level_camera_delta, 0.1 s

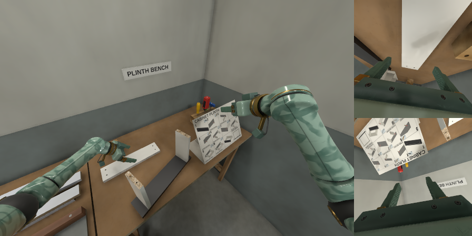R 225 265 409, -22 57 79, -96 -1 -27, 66. L -284 617 441, 50 79 35, -57 0 82, 109. Base. Head 9 38. Camera 695, 0 61 79, 100 0 0

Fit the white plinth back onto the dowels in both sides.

R500500500 L497520501499499500500 B500500500 E501500
